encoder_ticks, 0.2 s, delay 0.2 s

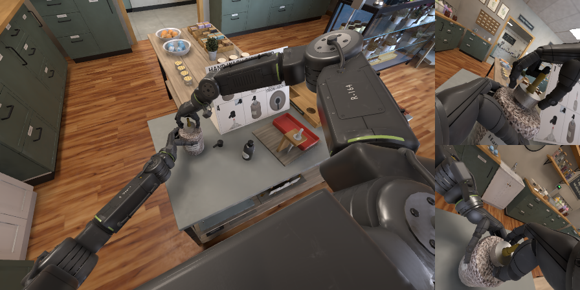R joints 98 39 -120 91 106 -30 -16, 563 -118 1005, 0 -3 -100, 53 85 -2, 48, tips 13 9 105, 20 70 106, 5 70 106, -8 35 52, -18 33 46. L joints 34 16 -65 82 -27 -17 147, 561 -108 958, 20 -94 -26, -98 -21 0, 81, tips 13 13 101, 18 -89 104, 3 -88 106, -11 -87 103, -23 -83 88. Torso joints 821. Base. Head -25 54. Camera 121 -32 1482, 53 -25 -81, -42 -91 0
3168,2492,681,3086,3254,1706,1865,48,13,9,105,20,70,106,5,70,106,-8,35,52,-18,33,46,2438,2231,1310,2982,1745,1852,3720,81,13,13,101,18,-89,104,3,-88,106,-11,-87,103,-23,-83,88,821,0,0,2048,1765,2663

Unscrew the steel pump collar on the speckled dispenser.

3162,2485,700,3233,2641,1523,2851,48,13,9,105,20,70,106,5,70,106,-8,35,54,-18,33,47,2438,2230,1308,2979,1745,1854,3722,74,13,3,103,17,-76,107,3,-82,106,-11,-85,103,-24,-85,88,823,0,0,2048,1765,2662
